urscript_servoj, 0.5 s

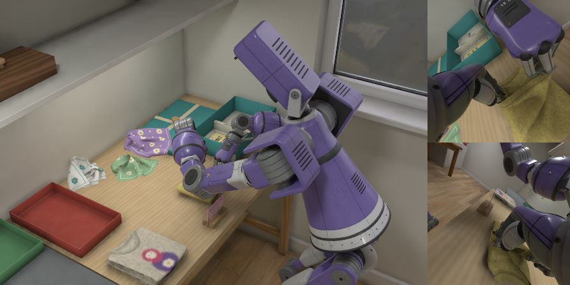R joints 47 40 -33 109 86 -70 -55, 399 -72 55, 0 24 -97, 0 97 24, 0, tips 14 37 124, 21 49 125, 8 50 126, -13 47 122. L joints 80 5 -55 70 59 -84 -40, 515 -64 55, 0 24 -97, 0 97 24, 0, tips 14 -42 124, 21 -52 126, 2 -47 124, -13 -47 121. Torso joints 423. Base. Camera -424 1304 1281, 44 -70 -55, -85 -53 0
servoj([0.8150, 0.6967, -0.5711, 1.9055, 1.4948, -1.2171, -0.9637]) # right
rq_move(255) # right
set_thumb([0.014, 0.037, 0.124]) # right
set_index([0.021, 0.049, 0.125]) # right
set_middle([0.008, 0.050, 0.126]) # right
set_ring([-0.013, 0.047, 0.122]) # right
servoj([1.3974, 0.0798, -0.9594, 1.2247, 1.0362, -1.4615, -0.7056]) # left
rq_move(255) # left
set_thumb([0.014, -0.042, 0.124]) # left
set_index([0.021, -0.052, 0.126]) # left
set_middle([0.002, -0.047, 0.124]) # left
set_ring([-0.013, -0.047, 0.121]) # left
set_torso([0.423])
set_base([0.000, 0.000, 0.0000])

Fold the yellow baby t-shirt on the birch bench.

servoj([0.8124, 0.6966, -0.5698, 1.8857, 1.5009, -1.2166, -0.9863]) # right
set_thumb([0.019, 0.070, 0.108]) # right
set_index([0.019, 0.029, 0.115]) # right
set_middle([0.005, 0.039, 0.120]) # right
servoj([1.3988, 0.0530, -0.9671, 1.1925, 1.0257, -1.4461, -0.7074]) # left
set_thumb([0.020, -0.074, 0.107]) # left
set_index([0.019, -0.029, 0.115]) # left
set_middle([0.005, -0.039, 0.120]) # left
